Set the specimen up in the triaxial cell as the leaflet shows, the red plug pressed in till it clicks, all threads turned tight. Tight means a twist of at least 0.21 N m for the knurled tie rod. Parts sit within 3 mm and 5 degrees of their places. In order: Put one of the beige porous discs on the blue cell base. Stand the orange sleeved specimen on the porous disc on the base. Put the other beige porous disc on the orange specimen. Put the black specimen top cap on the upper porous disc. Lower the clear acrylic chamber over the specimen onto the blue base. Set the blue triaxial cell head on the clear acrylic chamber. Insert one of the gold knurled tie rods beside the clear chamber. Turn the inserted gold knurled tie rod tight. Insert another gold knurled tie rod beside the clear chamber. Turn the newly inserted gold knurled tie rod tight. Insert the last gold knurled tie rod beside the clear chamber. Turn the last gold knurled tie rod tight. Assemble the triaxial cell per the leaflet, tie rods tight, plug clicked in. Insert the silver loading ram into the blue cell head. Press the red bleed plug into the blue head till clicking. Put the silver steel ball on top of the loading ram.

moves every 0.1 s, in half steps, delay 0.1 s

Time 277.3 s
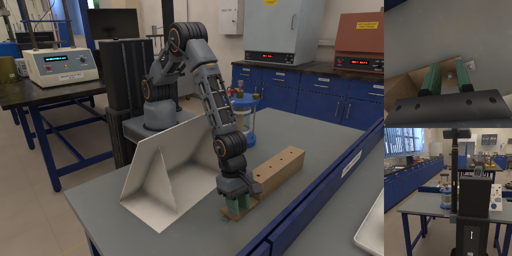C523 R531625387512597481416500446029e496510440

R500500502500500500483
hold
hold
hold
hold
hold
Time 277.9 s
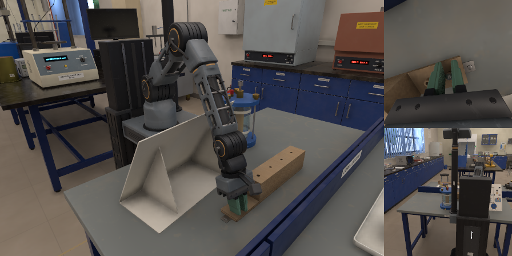C523 R531625387512597481416500446015e496510440

hold
R500500500500500500496
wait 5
R502478500
R502456500
R510438507500496500500
R519430513502492500500
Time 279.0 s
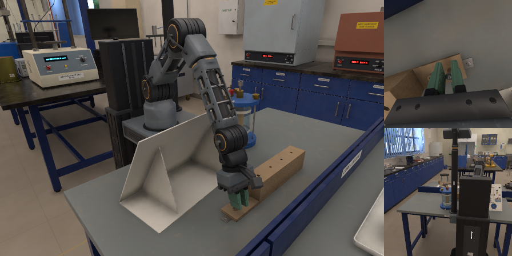C523 R531619387512597481416500446015e495507442

R533420522500486500500
R542414529500480500500
R548410533500476500500
R548412535500478500500
R545414541500478500500
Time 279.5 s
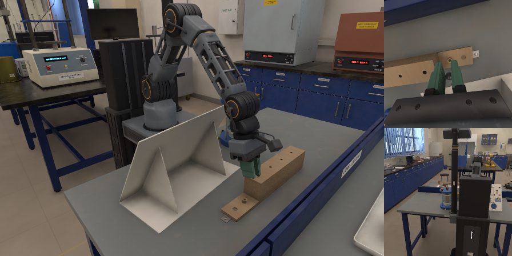C523 R541597394515597483426500433015e493496453

R543418551502476500500
R538424563502474500500
R531432572500474500500
R522442586500474500500
R518450593500476500500
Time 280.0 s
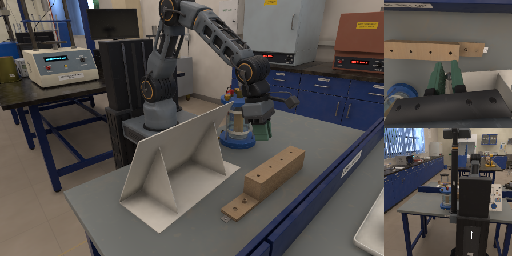C523 R551577410519597487443500418015e489488467

R511462599502476500500
R507468601502476500500
R503472602500476500500
R503472602500478500500
R503472604502478500500
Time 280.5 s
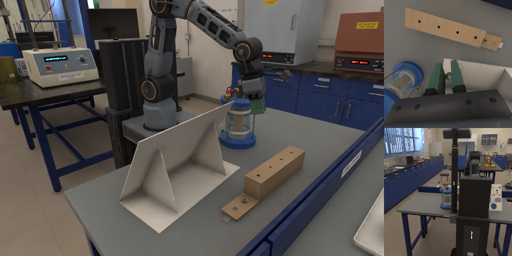C523 R553567437521597491462499407015e479482482

R505472603502478500500
R505472603502478500500
R503472604502476500500
R503472604502476500500
R503470604500478500500
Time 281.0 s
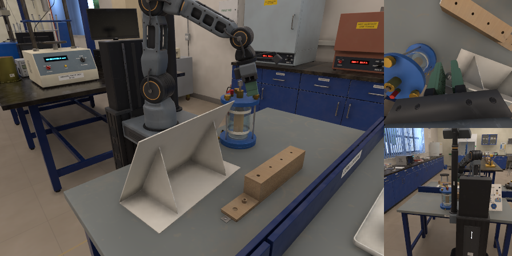C523 R553559464522597496482500402015e468479491

R505472603500478500500
R505472605502478498500
R505470605502476498500
R505472603502476500500
R506480595502478500500
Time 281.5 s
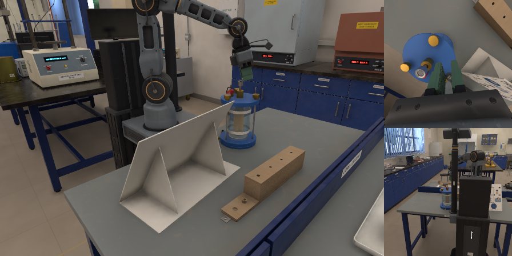C523 R554552489523597500501499400015e461479493

R504492584502482500500
R502510556500488500500
R502526522
R502522504
hold
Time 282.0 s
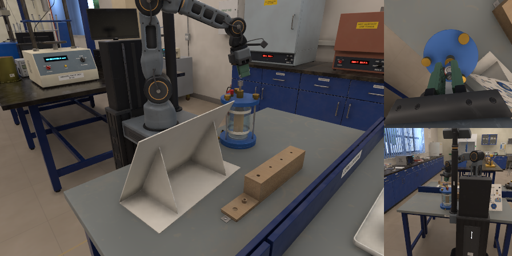C523 R554553506523597503515499401015e462479493

R500500500
hold
hold
hold
R500506500
R500512500
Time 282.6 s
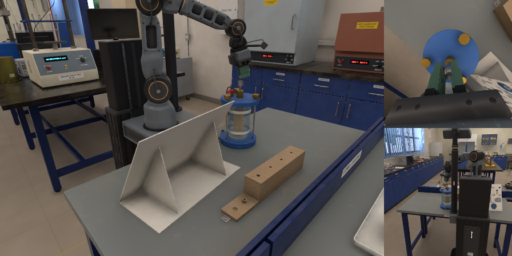C523 R554553507523597503515500401015e462479493

R500516500
R498514500
hold
R500502500
hold
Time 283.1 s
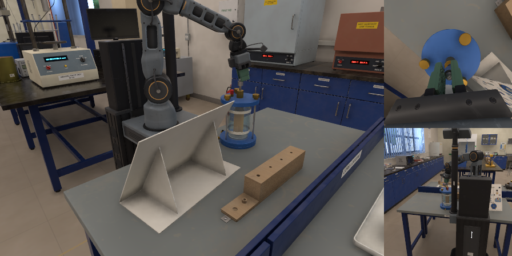C523 R554556507523597503515500401015e463479493

hold
R500500498502500500510
hold
R500500500
hold
hold
